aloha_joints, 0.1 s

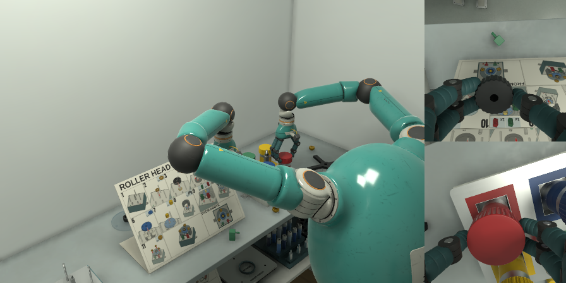R joints 105 49 -85 91 -78 83 158, 493 -100 134, 0 0 -100, 8 100 0, 50, tips 0 -34 145, 12 33 147, -12 32 147. L joints 123 87 -97 121 -67 84 149, 379 263 222, 0 0 -100, -7 100 0, 29, tips 0 24 145, 12 -23 146, -12 -22 146. Torso joints 473. Base. Camera -626 894 979, 76 -45 -46, -52 -85 -4
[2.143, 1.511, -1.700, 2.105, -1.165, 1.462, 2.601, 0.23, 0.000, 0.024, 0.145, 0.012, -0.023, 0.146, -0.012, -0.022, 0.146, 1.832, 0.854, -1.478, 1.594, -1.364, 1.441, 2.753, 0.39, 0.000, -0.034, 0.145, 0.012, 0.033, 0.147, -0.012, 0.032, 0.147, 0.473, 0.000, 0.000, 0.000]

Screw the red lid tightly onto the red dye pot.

[2.142, 1.509, -1.701, 2.103, -1.165, 1.461, 2.601, 0.11, 0.000, 0.006, 0.139, 0.012, -0.008, 0.141, -0.012, -0.010, 0.142, 1.837, 0.852, -1.488, 1.591, -1.360, 1.440, 2.895, 0.27, 0.000, -0.014, 0.140, 0.012, 0.016, 0.144, -0.012, 0.016, 0.143, 0.473, 0.000, 0.000, 0.000]
